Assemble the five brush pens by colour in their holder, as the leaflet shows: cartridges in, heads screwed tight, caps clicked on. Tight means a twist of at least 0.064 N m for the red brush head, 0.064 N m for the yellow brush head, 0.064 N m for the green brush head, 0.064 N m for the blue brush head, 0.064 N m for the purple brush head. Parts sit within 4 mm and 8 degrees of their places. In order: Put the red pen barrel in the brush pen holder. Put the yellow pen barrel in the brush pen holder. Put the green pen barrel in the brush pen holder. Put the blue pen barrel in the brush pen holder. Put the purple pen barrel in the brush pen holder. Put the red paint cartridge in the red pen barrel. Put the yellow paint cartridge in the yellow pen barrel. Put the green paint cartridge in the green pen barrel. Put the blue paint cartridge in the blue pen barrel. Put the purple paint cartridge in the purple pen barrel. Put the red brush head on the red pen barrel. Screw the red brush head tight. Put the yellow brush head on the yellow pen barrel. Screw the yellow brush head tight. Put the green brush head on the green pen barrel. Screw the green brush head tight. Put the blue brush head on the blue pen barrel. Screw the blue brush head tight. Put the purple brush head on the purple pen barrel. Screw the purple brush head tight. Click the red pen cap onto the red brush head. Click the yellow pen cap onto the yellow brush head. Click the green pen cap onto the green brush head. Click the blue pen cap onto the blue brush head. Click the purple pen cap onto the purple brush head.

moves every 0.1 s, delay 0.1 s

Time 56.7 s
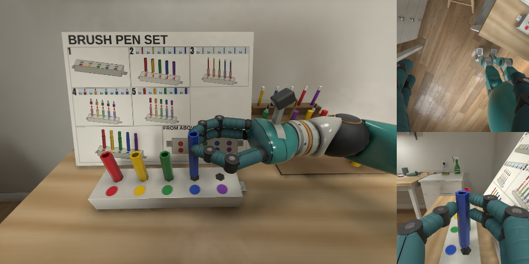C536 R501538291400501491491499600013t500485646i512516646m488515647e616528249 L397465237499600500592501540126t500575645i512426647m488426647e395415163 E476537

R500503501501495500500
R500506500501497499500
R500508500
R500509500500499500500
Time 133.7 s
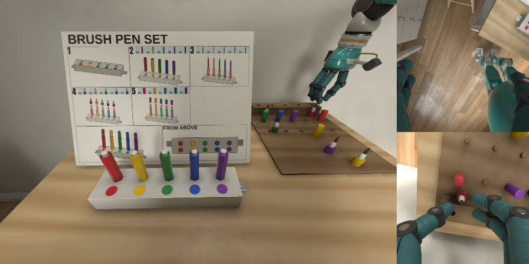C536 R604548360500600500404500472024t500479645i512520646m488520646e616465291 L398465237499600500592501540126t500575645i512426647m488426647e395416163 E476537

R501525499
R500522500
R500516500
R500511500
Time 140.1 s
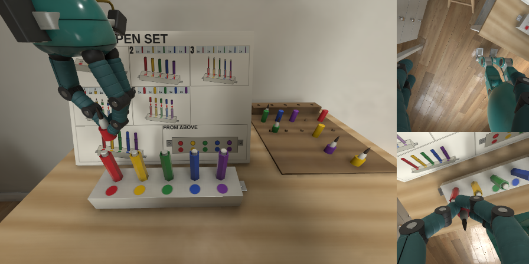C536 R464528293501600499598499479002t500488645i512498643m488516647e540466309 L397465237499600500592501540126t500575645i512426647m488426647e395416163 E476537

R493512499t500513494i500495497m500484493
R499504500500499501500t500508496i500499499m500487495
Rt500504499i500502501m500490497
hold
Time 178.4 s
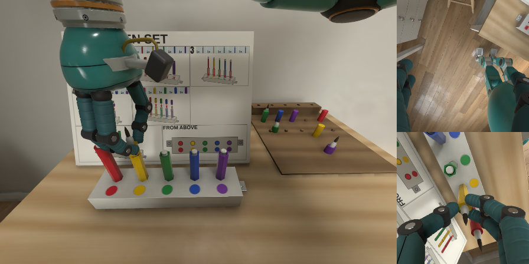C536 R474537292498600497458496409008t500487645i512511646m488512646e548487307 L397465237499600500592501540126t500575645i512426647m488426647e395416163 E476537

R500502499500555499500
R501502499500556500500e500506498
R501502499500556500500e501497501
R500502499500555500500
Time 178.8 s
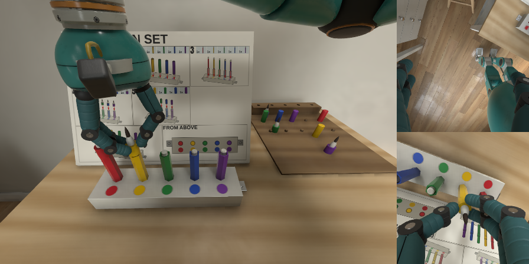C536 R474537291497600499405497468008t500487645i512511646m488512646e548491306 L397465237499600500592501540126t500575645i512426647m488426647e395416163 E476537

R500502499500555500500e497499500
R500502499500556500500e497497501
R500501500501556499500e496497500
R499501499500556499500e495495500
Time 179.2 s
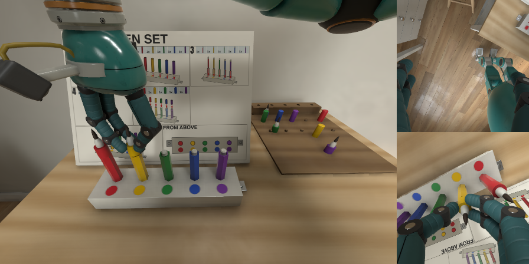C536 R474537291497600502411497546008t500487645i512511646m488512646e548489306 L397465237499600500592501540126t500575645i512426647m488426647e395416163 E476537

R499502499500555500500e495495500
R499502500501555500500e496493501
R499502501501555500500
R499502501500555500500e496497500
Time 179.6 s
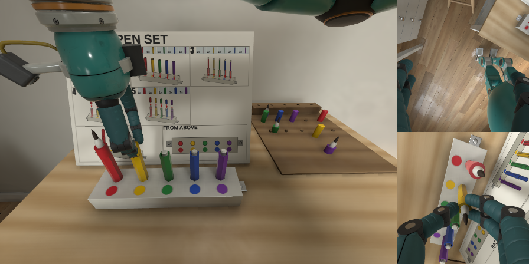C536 R474537291500600504464497593008t500487645i512511646m488512646e545487306 L398465237499600500592501540126t500575645i512426647m488426647e395416163 E476537

R499502500500555500500e496495501
R499502501500555500500
R499502501500550500500
R500502501500542500500
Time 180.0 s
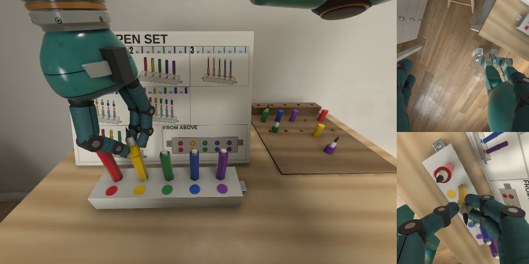C536 R473537291503600503551496586008t500487645i512511646m488512646e544486306 L397465237499600500592501540126t500575645i512426647m488426647e395416163 E476537

R500501501500525500500
hold
R500502500
hold
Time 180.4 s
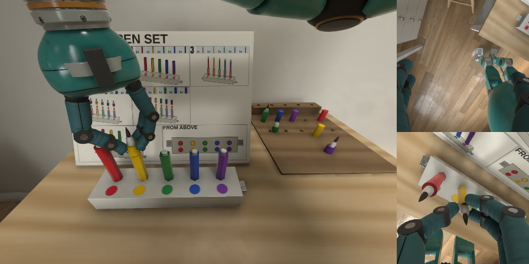C536 R473537291504600501580496559008t500487645i512511646m488512646e543489305 L398465237499600500592501540126t500575645i512426647m488426647e395416163 E476537

R500501500500500499500t500510496i500493497m500490496
Rt500503499i500498499m500496499
R500501500500500500500t500499500i500501500m500501500
R501500500t500498500i500502500m500502500
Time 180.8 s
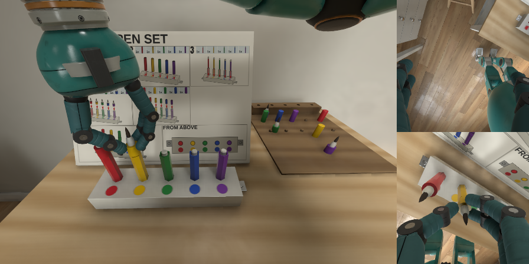C536 R473537291505600501581495559010t500486645i512511646m488513647e543489305 L397465237499600500592501540126t500575645i512426647m488426647e395416163 E476537

R501499500500497501500t500497500i500503500m500503500
R500497500499483502500t500497500i500503500m500503500e505493503
R500494499498467503500i500503500
R501494499498455502500i500503500m500502500
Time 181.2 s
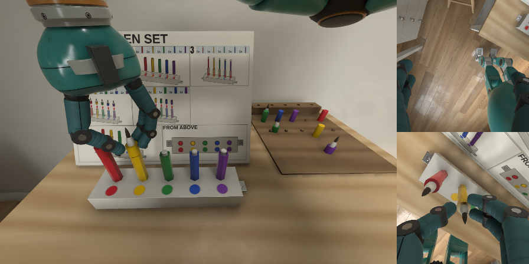C536 R473536291503600501569498572016t500482645i512514646m488516647e544488306 L398465237499600500592501540126t500575645i512426647m488426647e395416163 E476537

R502496500498448501500t500499500i500503501m500502500
R501498500499445500500
R501499500500445500500
R501500500500445500500i500501500
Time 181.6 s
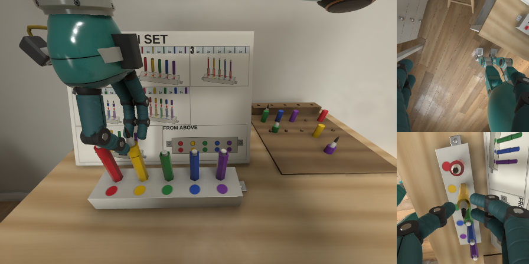C536 R474534291501600500500500600020t500481645i512517647m488518647e545484307 L398465237499600500592501540126t500575645i512426647m488426647e395416163 E476537

R501500501499445500500
R501500501499445500500t500499500
R501500501500445500500e502490503
R500500500500445500500
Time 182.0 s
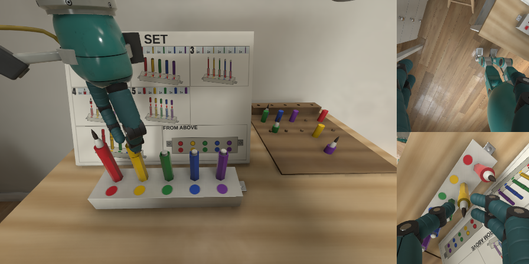C536 R474534291501600500428501569021t500481645i512518647m488518647e546481308 L398465237499600500592501540126t500575645i512426647m488426647e395416163 E476537

R500500501499445500500
R500500501499446500500
R500500501500445501500
R500500501500445500500
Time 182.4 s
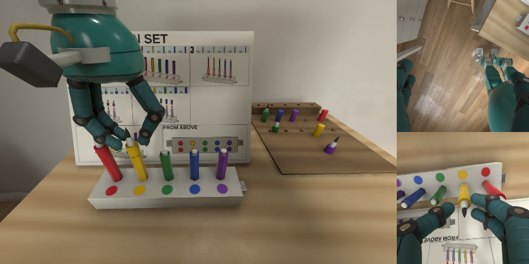C536 R474534291501600500400501495021t500480645i512518647m488518647e546478309 L398465237499600500592501540126t500575645i512426647m488426647e395416163 E476537

R500500501500445500500
R499500501499445500500
R499500501499445500500e499492501
R499500501500446500500
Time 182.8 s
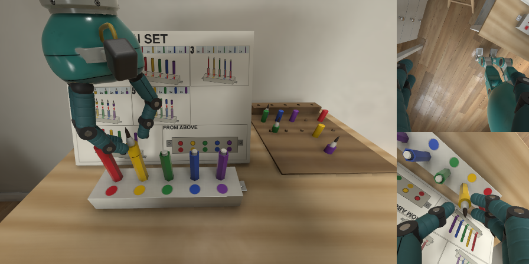C536 R474534292501600499436500423021t500480645i512518647m488518647e546476309 L398465237499600500592501540126t500575645i512426647m488426647e395416163 E476537

R499500501500446500500
R499500500500445500500
R499500500500445500500
R499500500500445500500
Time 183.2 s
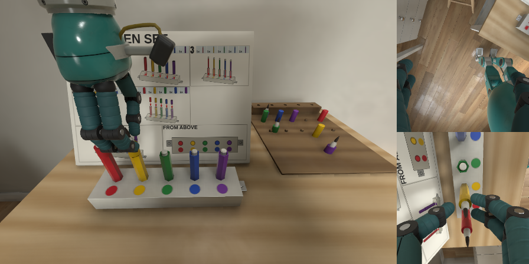C536 R474534292501600500501500400021t500480645i512518647m488518647e546473309 L398465237499600500592501540126t500575645i512426647m488426647e395416163 E476537

R499501499499445500500
R499502499499445500500
R499503499500446501500e500496500
R499505499500451501500
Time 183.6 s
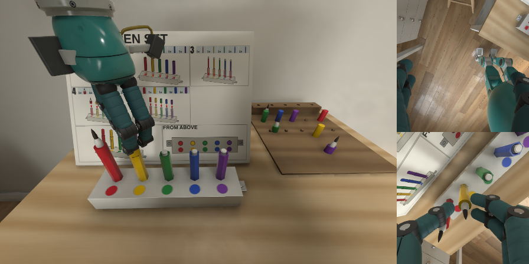C536 R473535292502600500574499432021t500480645i512518647m488518647e545473309 L398465237499600500592501540126t500575645i512426647m488426647e395416163 E476537

R500506499500459500500
R500505499500475500500
R500502500
hold
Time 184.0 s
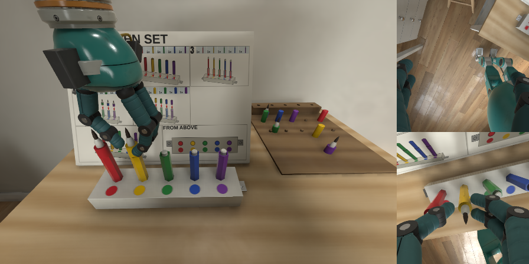C536 R473537291501600500599499485021t500480645i512518647m488518647e545472309 L397465237499600500592501540126t500575645i512426647m488426647e395416163 E476537

hold
Rt500503500i500496500m500496500
Rt500504500i500495500m500495500
Rt500504500i500495500m500495500
Rt500504500i500495500m500495500
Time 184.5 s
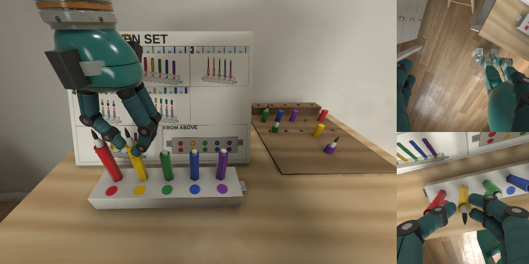C536 R473537291501600500599499485015t500483645i512515647m488515647e545472309 L398465237499600500592501540126t500575645i512426647m488426647e395416163 E476537

Rt500504500i500495500m500494500
Rt500501500i500499500m500499500
Rt500506498i500496498m500495498
Rt500512495i500491496m500491496
R500500500500502500500t500516492i500488494m500488494
R500501500500517500500t500515493i500489495
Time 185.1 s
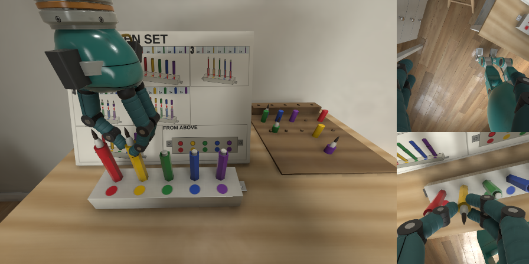C536 R473537291501600500599499484009t500486645i512512646m488512647e545472309 L398465237499600500592501540126t500575645i512426647m488426647e395416163 E476537

R500501501500533500500t500515493i500488495m500487494
R500501501500545500500m500487495
R500500501500552500500
R501500501500554500500e501502500
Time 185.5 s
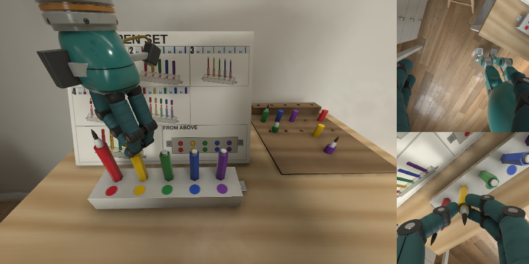C536 R473537292501600500578499437008t500486645i512511646m488512646e545474309 L398465237499600500592501540126t500575645i512426647m488426647e395416163 E476537

R501501501500554500500
R501501501500555500500
R501501500500555499500
R501500500500555499500
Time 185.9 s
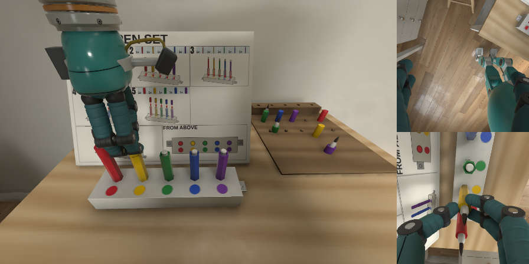C536 R474537292501600500508499400008t500486645i512511646m488512646e546475309 L398465237499600500592501540126t500575645i512426647m488426647e395416163 E476537

R501500500501554500500
R501501500501555500500e502503500
R501501499500555500500
R501500499500555500500
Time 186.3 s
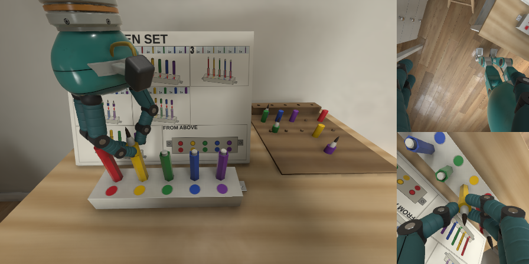C536 R474537292501600500433501426008t500486645i512511646m488512646e546478309 L398465237499600500592501540126t500575645i512426647m488426647e395416163 E476537

R501501499500555500500
R500501499500555500500
R500501499500555500500
R500501499500555499500
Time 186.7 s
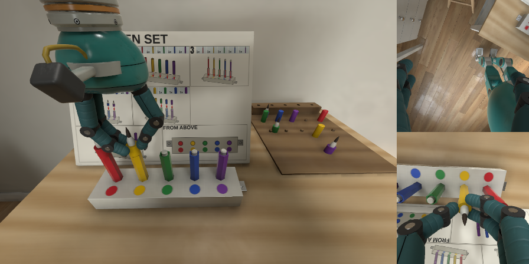C536 R474537291501600500400501498008t500486645i512511646m488512646e547481308 L398465237499600500592501540126t500575645i512426647m488426647e395416163 E476537

R500501499500555499500
R500501499501554500500e499505499
R500500500501554500500
R499500500500555500500
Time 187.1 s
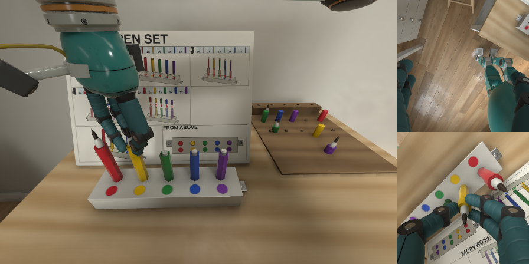C536 R474537291501600500423501563008t500486645i512511646m488512646e546484308 L398465237499600500592501540126t500575645i512426647m488426647e395416163 E476537

R499501500500555500500
R499501500500555500500
R499501500500555500500
R499501500500555499500
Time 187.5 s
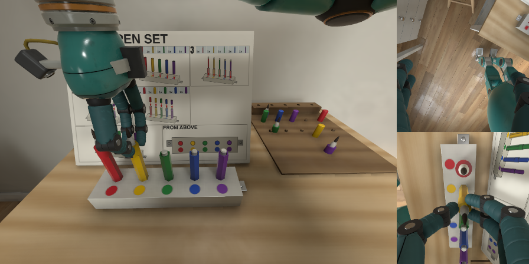C536 R474537291501600500503500600008t500486645i512511646m488512646e546488307 L398465237499600500592501540126t500575645i512426647m488426647e395416163 E476537

R499501500500555499500e498507497
R499501500501550500500
R500501501501542500500
R500501501500525500500
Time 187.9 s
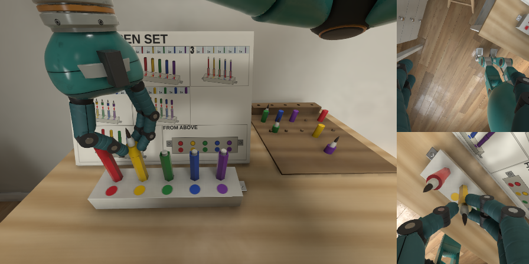C536 R473537291501600500566500575008t500486645i512511646m488512646e545491305 L398465237499600500592501540126t500575645i512426647m488426647e395416163 E476537

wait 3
R500500500t500508497i500494498m500493498
Rt500499500i500499500m500499500
R500499500t500499500i500501500m500501500
R500498500500497500500t500498500i500503500m500503500
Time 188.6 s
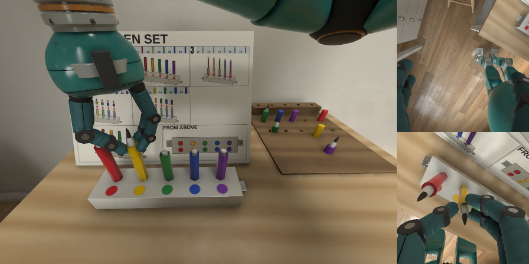C536 R473537291501600500581499559010t500485645i512512646m488513647e545493305 L398465237499600500592501540126t500575645i512426647m488426647e395416163 E476537

R500496499500483500500t500497500i500504500m500504500
R500494499500467500500e501482506
R500494499500454500500i500503500m500503500e502475508
R501495500500448500500i500503500e502479506
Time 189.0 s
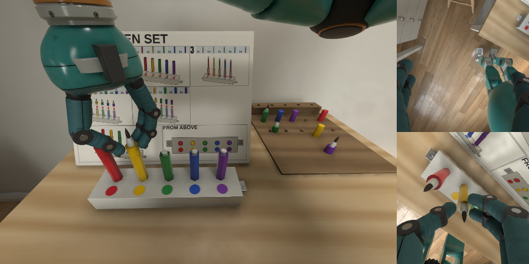C536 R473536291501600500564500577017t500482645i512515646m488516647e545489306 L398465237499600500592501540126t500575645i512426647m488426647e395416163 E476537

R501498500499446500500e502488504
R501499501499446500500
R501500500499445500500t500499500
R501500500500445500500
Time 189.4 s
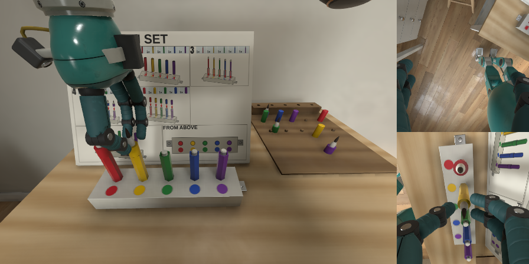C536 R474535291501600500491500600020t500481645i512518646m488518647e546483308 L398465237499600500592501540126t500575645i512426647m488426647e395416163 E476537

R501501500500444500500
R501500501499445500500
R501499501499445500500
R501500501500445501500e502491502
